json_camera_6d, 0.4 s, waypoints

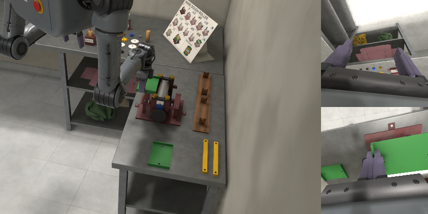R -89 -86 1567, -11 78 62, 14 -61 78, 4. L -449 -337 1675, -1 68 73, -85 -39 35, 94. Base. Camera 1084, 10 -77 -62
{"right": {"position": [-0.089, -0.086, 1.567], "rotation": [-0.984, -0.170, 0.044, 0.140, -0.607, 0.783], "gripper": 0.004}, "left": {"position": [-0.449, -0.337, 1.675], "rotation": [-0.526, 0.620, -0.582, -0.851, -0.392, 0.350], "gripper": 0.094}, "base": [0.000, 0.000, 0.000]}

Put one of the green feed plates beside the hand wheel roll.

{"right": {"position": [-0.094, -0.052, 1.593], "rotation": [-0.985, -0.169, 0.045, 0.140, -0.611, 0.779], "gripper": 0.000}, "left": {"position": [-0.449, -0.337, 1.675], "rotation": [-0.526, 0.620, -0.583, -0.851, -0.392, 0.351], "gripper": 0.094}, "base": [0.000, 0.000, 0.000]}
